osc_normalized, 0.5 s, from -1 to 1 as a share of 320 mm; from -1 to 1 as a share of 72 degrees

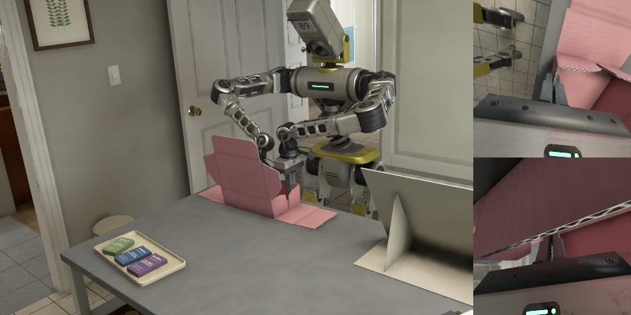R 489 -112 893, 56 -19 -81, 30 95 -2, 5. L 391 51 911, 0 0 -100, 100 2 0, 3. Base. Camera 1630 1032 1561, -67 -67 -31, -68 72 -9

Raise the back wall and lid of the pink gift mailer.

[-0.011, 0.001, -0.035, 0.009, -0.001, 0.000, 0.90, 0.000, 0.000, 0.000, 0.000, 0.000, 0.000, 1.00, 0.000, 0.000, 0.000]
